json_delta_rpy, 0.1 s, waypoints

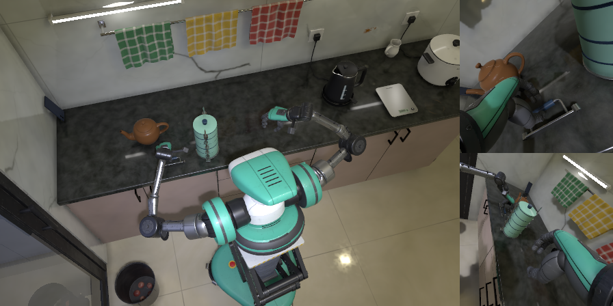R 370 -186 1144, 13 11 -98, 77 62 18, 36, tips 15 21 124, 24 72 125, 6 72 125, -10 40 66, -21 39 59. L 575 271 884, 1 0 -100, -98 19 -1, 25, tips 15 -27 124, 24 -67 126, 6 -66 125, -10 -40 66, -22 -39 60. Base. Camera -447 374 2518, 48 -21 -85, -41 -91 -1

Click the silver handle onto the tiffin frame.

{"right": {"position": {"x": 0.5, "y": 0.5, "z": -0.5}, "rotation": {"roll": 0.0, "pitch": 0.2, "yaw": -0.3}, "thumb": {"thumb_x": 0.1, "thumb_y": 0.1, "thumb_z": 0.0}, "middle": {"middle_x": 0.0, "middle_y": -0.3, "middle_z": 0.0}, "ring": {"ring_x": 0.0, "ring_y": 0.0, "ring_z": 0.2}, "little": {"little_x": -0.4, "little_y": 0.0, "little_z": -0.7}}, "left": {"position": {"x": -0.2, "y": -0.3, "z": -5.6}, "rotation": {"roll": -0.2, "pitch": 0.5, "yaw": 0.0}, "grip": 0.25, "thumb": {"thumb_x": 0.1, "thumb_y": -0.1, "thumb_z": 0.0}, "middle": {"middle_x": 0.0, "middle_y": 0.4, "middle_z": 0.0}, "ring": {"ring_x": -0.1, "ring_y": 0.0, "ring_z": -0.1}, "little": {"little_x": 0.2, "little_y": 0.1, "little_z": 0.0}}, "base": {"forward": -0.2, "left": -0.4, "turn_left": 0.1}}
